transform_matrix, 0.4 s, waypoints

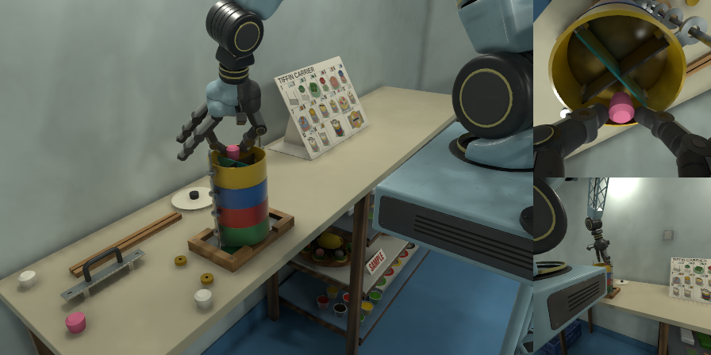R 575 136 232, 27 -15 -95, 63 78 6, 28, tips 0 -27 176, 30 113 167, 0 24 178, -30 114 166. Base. Camera -72 759 592, 59 -67 -45, -76 -64 -4
matrix: -0.728 0.629 0.274 0.575 0.613 0.775 -0.153 0.136 -0.308 0.056 -0.950 0.232; gripper: 0.028; thumb: 0.000 -0.027 0.176; index: 0.030 0.113 0.167; middle: 0.000 0.024 0.178; ring: -0.030 0.114 0.166
base: 0.000 0.000 0.000

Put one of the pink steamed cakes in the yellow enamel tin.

matrix: -0.727 0.629 0.274 0.574 0.613 0.775 -0.153 0.136 -0.309 0.057 -0.949 0.229; gripper: 0.013; thumb: 0.000 -0.025 0.175; index: 0.030 0.114 0.166; middle: 0.000 0.021 0.177; ring: -0.030 0.113 0.166
